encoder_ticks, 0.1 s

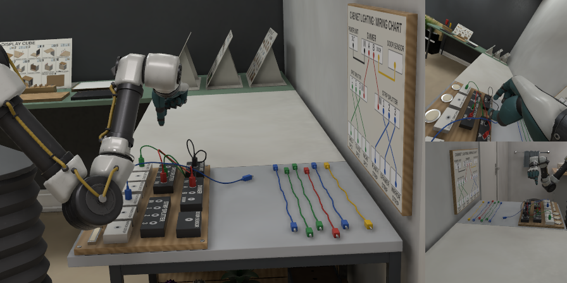R joints 21 26 131 60 -83 0, 477 -156 1050, 20 38 -90, 73 55 40, 11, tips 15 28 124, 15 66 126, 6 43 74, -10 40 66, -21 39 60. Torso joints 345. Base. Camera -452 -1299 1363, 67 70 -25, 71 -70 -6
2287,2346,3535,2729,1100,2053,11,15,28,124,15,66,126,6,43,74,-10,40,66,-21,39,60,345,0,0,2048

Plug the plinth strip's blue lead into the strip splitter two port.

2337,2263,3471,2641,1104,1853,11,16,29,125,15,66,126,6,43,74,-10,40,65,-21,39,59,345,0,0,2048
